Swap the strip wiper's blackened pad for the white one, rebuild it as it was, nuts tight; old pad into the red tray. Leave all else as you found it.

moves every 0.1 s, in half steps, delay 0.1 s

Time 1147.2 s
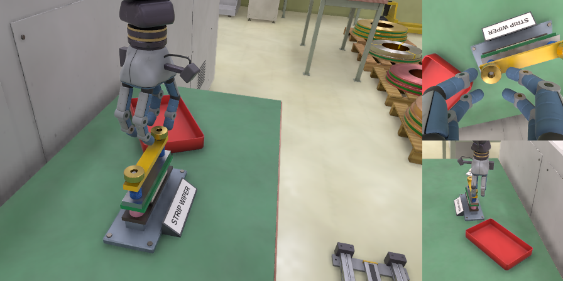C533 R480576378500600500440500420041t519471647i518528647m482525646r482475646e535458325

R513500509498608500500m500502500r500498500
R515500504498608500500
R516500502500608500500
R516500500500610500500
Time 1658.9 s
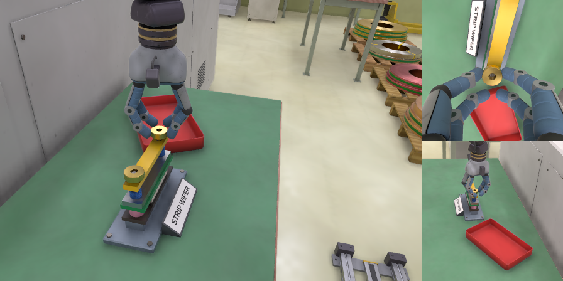C533 R482576380500600500404500473025t519480647i518521646m482512644r482488644e536458326

R485500490500386500500
R487500489502386500500t500511497i501488496m500496499r500504499
R490500485502386500500t500509497i501488496m500498499r500502499
R490498485502386502500t499510497i501487496m500497499r500503499
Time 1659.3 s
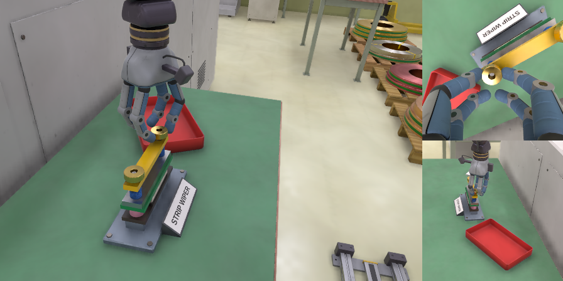C533 R480576378500600500452500412024t519480647i518520646m482509643r482490643e535458325

R496500482500386500500t499508497i501490497m500501500r500499500
R502500482500386500500t499509497i501489497
R500500484500396500500i501490497
R505500487500416502500t499506498i501494498m500504502r500496502
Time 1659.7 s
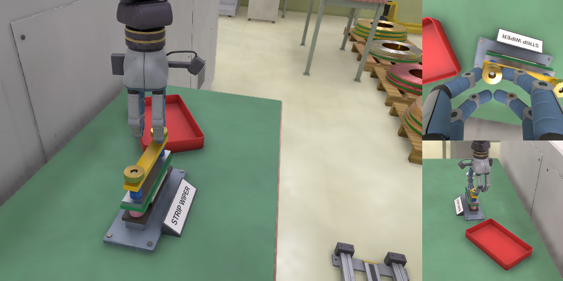C533 R479576375500600500528500404024t519479647i518520646m482509643r482491643e535457323

R503500492500446502500t499507498i501491497m500502501r500498501
R502500496500474500500t499508498i501490497m500501501r500499501
R500500498i501492498
Rt500507498i501493498m500501500r500498500
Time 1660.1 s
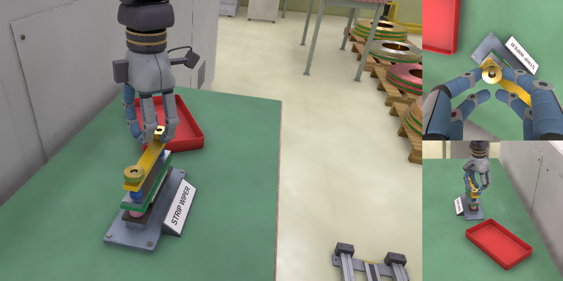C533 R480576373500600500558500419024t519480647i518520646m482511644r482488644e536457322

Ri501492498r500499500
R500500500500504500500t500503499i501496499
R500500500500508500500t499500500i500499500m500499500r500501500
R498500502500520500500i500501500m500499500
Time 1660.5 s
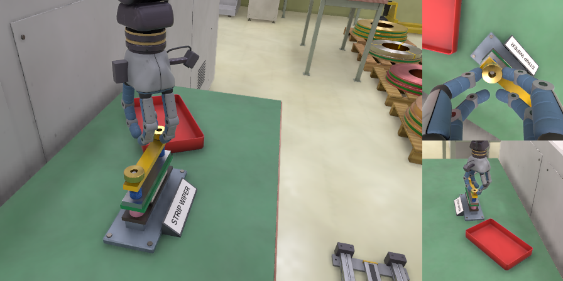C533 R480576373500600500556500417025t519479647i518520647m482512644r482488644e536457322

R496500504500534500500t500499500m500501500r500499500
R497500508500560500500i500501500
R497500512500588500500t500499499i500501499m500503500r500498500
R500500516498608500500t500496500i500505500m500506501r500494501
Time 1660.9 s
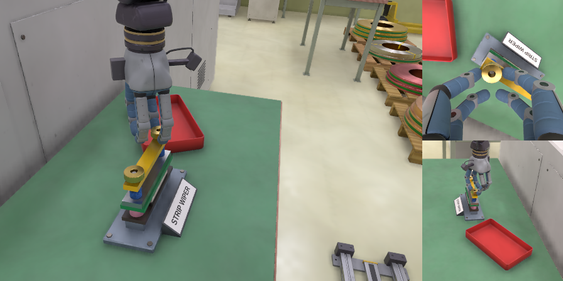C533 R479576374500600500528500404029t518477647i518522647m482513644r482487644e535457323

R502500518498614500500t500492499i500508500m500512502r500488502
R504500518498616500500t500493500i500506501m500512502r500488502
R508502515500616500500t500498499i500503500m500510501r500490501
R512502515500616498500t500501500m500506501r500494501
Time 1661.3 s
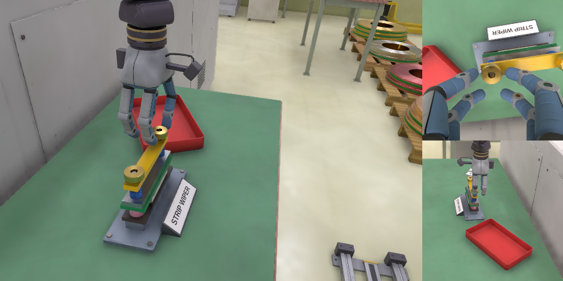C533 R479576377500600500460500408041t518470647i518528647m482522646r482478646e535458325

R514500513498616498500t500502500
R515500508498616500500
R517500504500616500500
R516500502500616500500
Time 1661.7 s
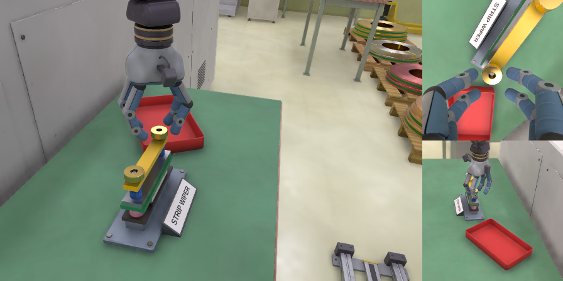C533 R482576380500600500403500476040t518472647i518528647m482527647r482472647e537458326

R516500498500616500500
R517500494498616500500
R515500492498616500500
R513500490498616500500
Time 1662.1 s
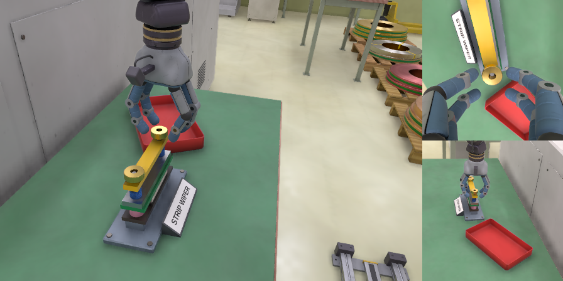C533 R486576379500600500416500554040t518472647i518528647m482528647r482472647e539457325

R511500487500616500500
R508500483500616498500
R504500481498616498500
R500500482498616500500
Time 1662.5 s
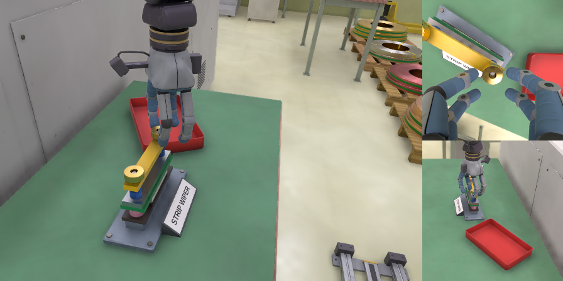C533 R488576377500600500471500596040t518472647i518528647m482528647r482472647e540456323

R498500482500616500500
R494500483500616500500
R490500485498616500500
R486500487498616500500
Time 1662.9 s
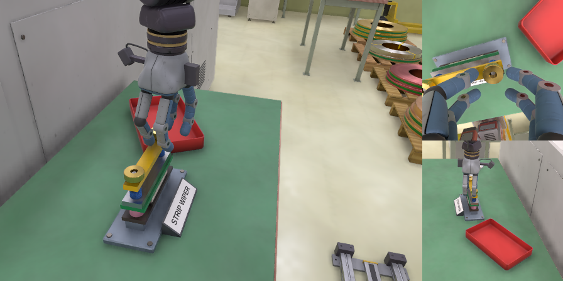C533 R487576373500600500558500581040t518472647i518528647m482528647r482472647e540455321

R485500492498616500500
R483500494500616500500
R484500498500616500500
R482502500498616498500
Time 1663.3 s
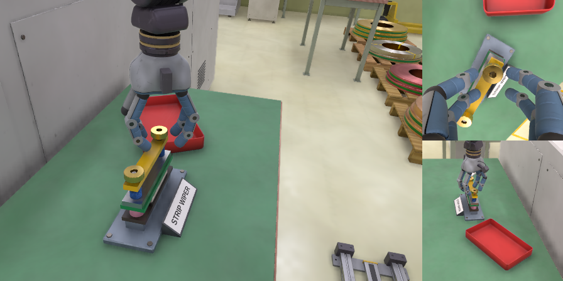C533 R484576371500600500599500513040t518472647i518528647m482528647r482472647e538455321

R482502504498616500500
R486500504500592500500
R494498503500548500500
hold
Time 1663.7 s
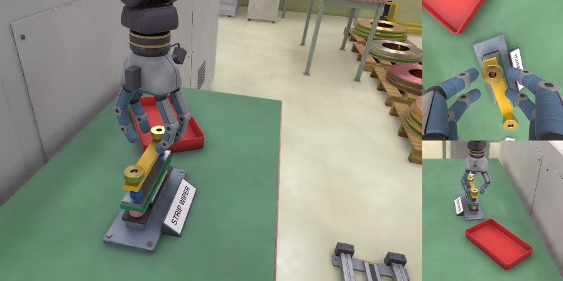C533 R481576372500600501584501446040t518472647i518528647m482528647r482472647e537456321

hold
hold
Rt500504500i500496500m500496500r500504500
Rt500505500i500493500m500495500r500505500
Rt500505500i500495500m500495500r500505500
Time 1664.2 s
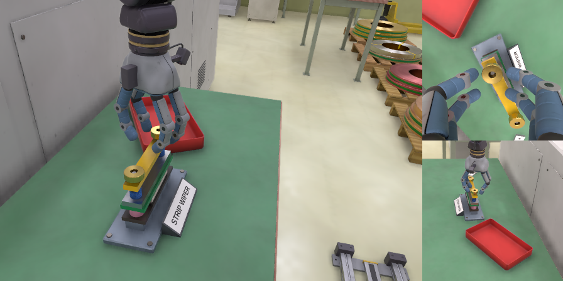C533 R481576372500600500583500445037t518474647i518527647m482526647r482474647e537456322

Rt500505500i500495500m500495500r500505500
Rt500505500i500495500m500495500r500505500
Rt500502499i500497499m500497499r500503499
Rt500506498i500491497m500492497r500508497
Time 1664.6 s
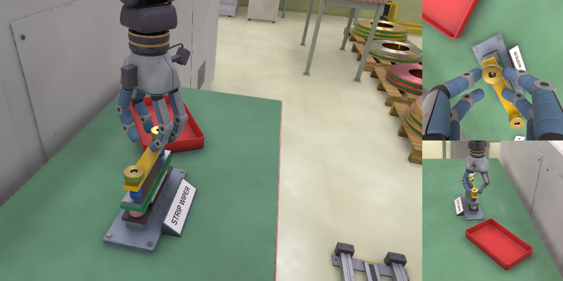C533 R481576372500600500583500445027t518479647i518522647m482520647r482480647e537456322

Rt500510496i500485494m500487495r500513495
R500500500500496500500t500511496i500484494m500486495r500514495
R502500498500486500500t500512496i500483494
R504500498500470500500t500512496m500494498r500506498
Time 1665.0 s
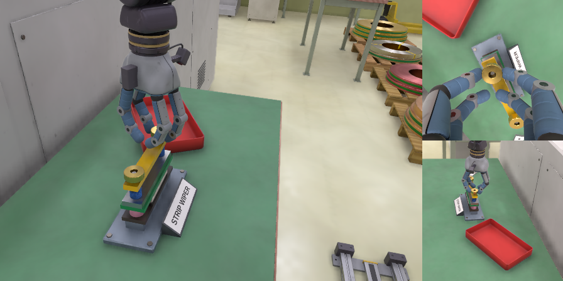C533 R481576372500600500584500446025t518480646i518520646m482510643r482490643e537456322

R508500497500450500500
R512500497502426500500
R514498498502402500500
R516498500500388500500
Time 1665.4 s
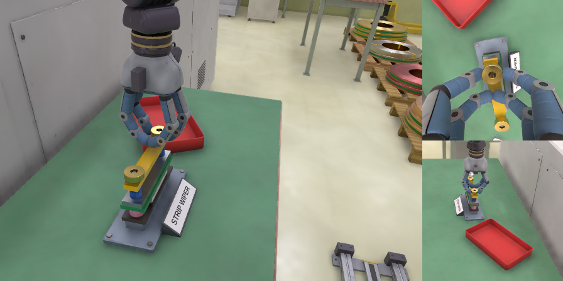C533 R483576371500600500599500484024t519480646i518520646m482507642r482493642e538455321

R517500504500382500500
R517500506500380500500
R515500510502380502500
R512500513502380502500
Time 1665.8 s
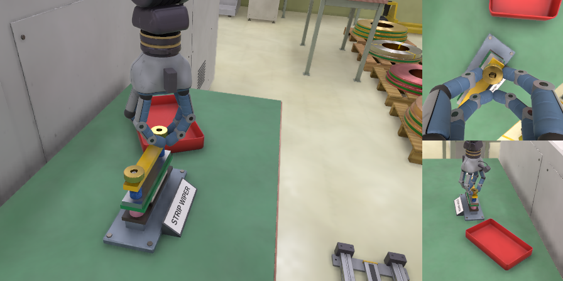C533 R486576372500600500579500561024t519481646i518520646m482507642r482493642e540455321

R508500515502380500500t499510497m500498500r500502500
R506500515500380498500
R502498518500382500500i501484495m500499500r500501500
R498500518500382500500t499509497i501484495
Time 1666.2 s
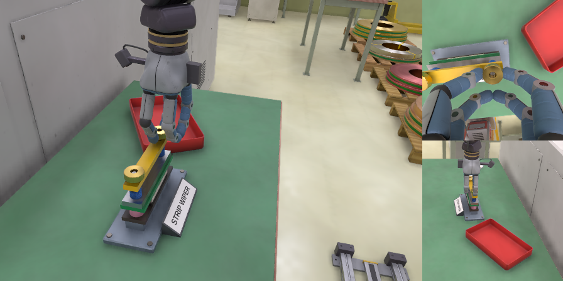C533 R487576376500600500508500600024t519480646i518520646m482507642r482493642e540455323

R498500516502380500500t499508497i501487496m500501500r500499500
R492500515502380500500t500507498i501488497m500503501r500497501
R489500513500380500500t499506498i501490497m500503501r500496501
R487500512500382500500i501490497m500503501
